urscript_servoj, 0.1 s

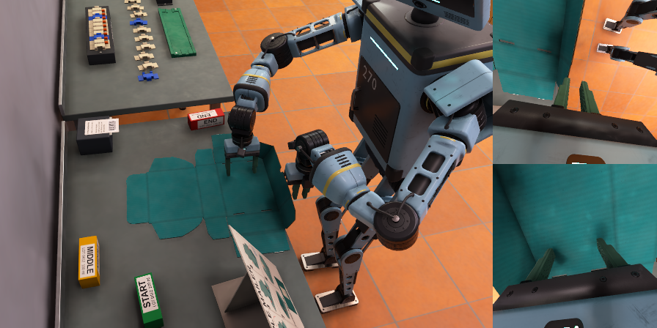R joints 73 17 -90 74 73 -69 -30, 476 -47 825, 0 15 -99, 100 -3 -1, 80. L joints 62 40 -75 119 61 -94 -18, 343 154 903, 1 -1 -100, -100 4 -1, 20. Torso joints 513. Base. Camera 753 934 1876, -20 -68 -71, -97 23 6
servoj([1.2770, 0.2933, -1.5731, 1.2919, 1.2721, -1.2077, -0.5188]) # right
rq_move(69) # right
servoj([1.0855, 0.7011, -1.3069, 2.0856, 1.0685, -1.6463, -0.3141]) # left
rq_move(209) # left
set_torso([0.513])
set_base([0.000, 0.000, 0.0000])

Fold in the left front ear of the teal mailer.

servoj([1.2565, 0.2845, -1.5783, 1.2644, 1.2598, -1.1872, -0.5313]) # right
servoj([1.0022, 0.7795, -1.3549, 2.1590, 0.9195, -1.5656, -0.2938]) # left
